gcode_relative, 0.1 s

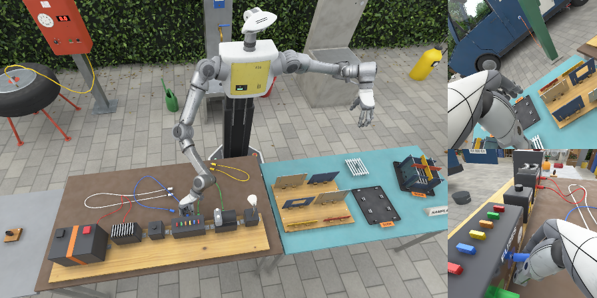R 711 -424 843, 52 7 -85, -4 -99 -11, 0, tips 19 45 121, 20 56 123, 7 49 67, -11 46 62. L 441 510 1243, 0 0 -100, -100 0 0, 104, tips 9 10 133, 25 -112 135, 6 -113 135, -11 -113 131. Base. Camera 1230 -309 2114, -61 9 -79, 14 99 1

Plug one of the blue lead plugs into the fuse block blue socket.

T1 G91 G1 X-6.2 Y-0.3 Z4.2 A0.0 B0.0 C0.0 S6.8
T1 M100 (thumb) 0.0 -7.2 1.0
T1 M100 (index) -1.2 6.5 1.1
T1 M100 (middle) -1.0 0.9 -0.4
T1 M100 (ring) 0.0 -2.0 3.4
T2 G91 G1 X0.3 Y0.0 Z-0.1
M100 (base) 0.4 -0.1 0.0
